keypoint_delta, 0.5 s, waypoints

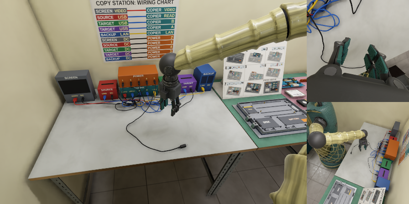R 77 480 529, 6 100 7, 76 1 -66, 52. Base. Head -18 40. Camera 1413, 0 64 77, 100 0 0

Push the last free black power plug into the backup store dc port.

R537517371544501511475500467 B500500500
